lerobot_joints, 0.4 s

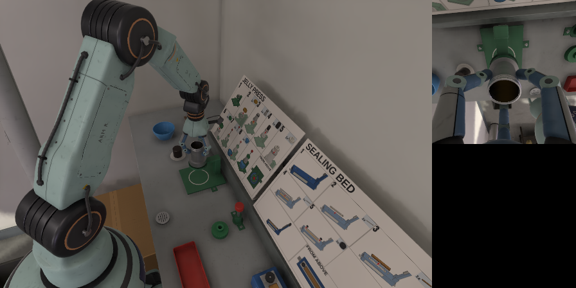R joints -32 27 107 -6 40 169, 392 249 930, -1 -1 -100, -68 -73 1, 49, tips 0 -32 147, 28 16 147, -29 17 147. Torso joints 285. Base. Camera 104 -390 1571, 38 65 -66, 87 -49 1
{"j1.pos": -31.7, "j2.pos": 26.9, "j3.pos": 107.3, "j4.pos": -6.1, "j5.pos": 40.2, "j6.pos": 169.0, "grip.pos": 34, "thumb_x.pos": 0.0, "thumb_y.pos": -32.0, "thumb_z.pos": 146.5, "index_x.pos": 27.8, "index_y.pos": 16.0, "index_z.pos": 146.7, "middle_x.pos": -29.0, "middle_y.pos": 16.5, "middle_z.pos": 146.7, "t1.pos": 284.7, "forward.pos": 0.0, "left.pos": 0.0, "turn_left.pos": 0.0}

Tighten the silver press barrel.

{"j1.pos": -31.7, "j2.pos": 26.9, "j3.pos": 107.4, "j4.pos": -6.2, "j5.pos": 40.1, "j6.pos": 155.8, "grip.pos": 40, "thumb_x.pos": 0.0, "thumb_y.pos": -36.5, "thumb_z.pos": 146.7, "index_x.pos": 31.4, "index_y.pos": 18.3, "index_z.pos": 147.0, "middle_x.pos": -32.4, "middle_y.pos": 18.6, "middle_z.pos": 146.9, "t1.pos": 284.7, "forward.pos": -0.2, "left.pos": 0.0, "turn_left.pos": 0.0}
